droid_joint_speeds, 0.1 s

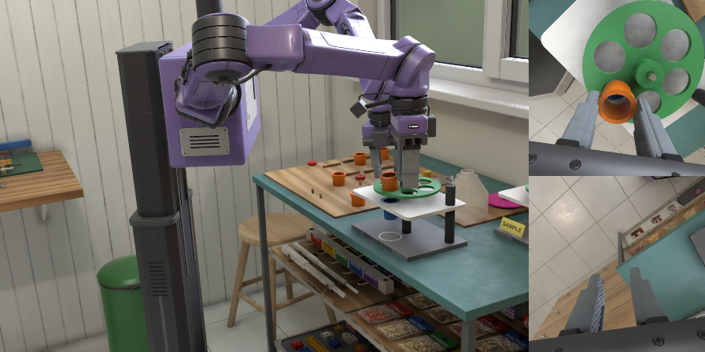R joints 156 62 23 111 -39 -93 54, 455 -355 266, 0 0 -100, -6 100 0, 32. L joints 124 0 53 96 -40 -67 -16, 447 -36 178, 9 5 -100, 93 -35 6, 42. Torso joints 724. Base. Camera 324 -1486 634, -11 95 -30, 99 10 -7

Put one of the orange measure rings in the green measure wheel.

[0.01, -0.01, 0.00, 0.00, 0.02, -0.01, 0.00, 0.66, -0.15, 0.10, 0.04, -0.12, 0.15, -0.08, -0.18, 0.66, -0.005, 0.000, 0.000, 0.00]
